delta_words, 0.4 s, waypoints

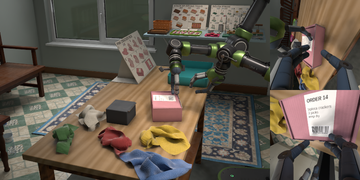R 194 575 1418, 0 95 -31, 2 31 95, 45, tips 0 -23 145, 12 45 150, -12 33 148. L 288 554 1409, -75 60 28, 63 78 -1, 30, tips 0 24 145, 12 -23 147, -12 -23 147. Base. Camera 1466, -1 37 93, 100 2 0

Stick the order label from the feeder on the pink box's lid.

R left 16 up 60 away 80 tipaway 0 close 14t500499500i500478496m500491499 L away 1 tipaway 0 open 1t500500500i500500500m500500500 B500500500
